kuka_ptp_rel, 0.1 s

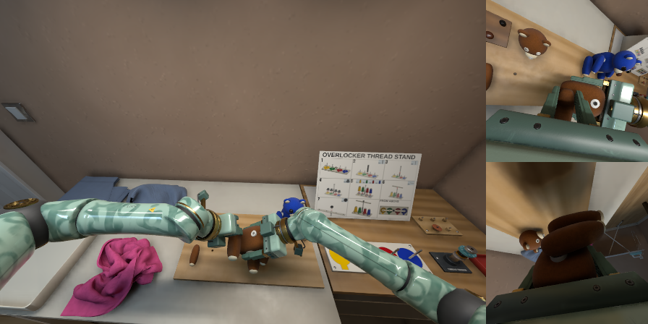R joints 37 34 -58 105 95 -59 -30, 391 2 136, 0 81 -59, -100 0 0, 74. L joints 70 39 -90 127 64 -75 -62, 398 44 180, 34 -41 -85, -1 -90 43, 30. Torso joints 368. Base. Camera 142 4 657, 79 4 -62, 5 -100 0

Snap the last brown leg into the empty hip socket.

R: GRIP(64.6)
L: PTP_REL {A1 -0.76, A2 -0.26, A3 -0.04, A4 -0.64, A5 -1.15, A6 1.13, A7 -0.66}
L: GRIP(0.2)
